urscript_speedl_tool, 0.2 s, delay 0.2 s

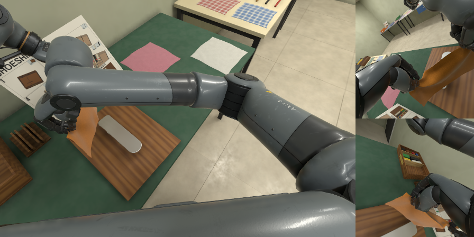R -298 410 224, 2 100 0, -99 2 -16, 0, tips 17 44 121, 24 57 124, 6 55 123, -14 43 57. L -328 412 394, -1 100 0, -99 -1 -17, 0, tips 18 -43 122, 24 -57 125, 6 -54 124, -14 -43 57. Base. Head -6 58. Camera 660, 0 85 52, 100 0 0

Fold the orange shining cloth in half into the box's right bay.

speedl(in_tool([0.000, 0.000, 0.000, 0.00, 0.00, 0.00]), a=5) # right
rq_move(255) # right
set_thumb([0.000, 0.000, 0.000]) # right
set_index([0.000, 0.000, 0.000]) # right
set_middle([0.000, 0.000, 0.000]) # right
set_ring([0.000, 0.000, 0.000]) # right
speedl(in_tool([0.002, 0.003, 0.002, 0.00, 0.00, 0.00]), a=5) # left
rq_move(255) # left
set_thumb([0.000, 0.000, 0.000]) # left
set_index([0.000, 0.000, 0.000]) # left
set_middle([0.000, 0.000, 0.000]) # left
set_ring([0.000, 0.000, 0.000]) # left
set_base([0.000, 0.000, 0.63])
set_head([0.00, 0.00])
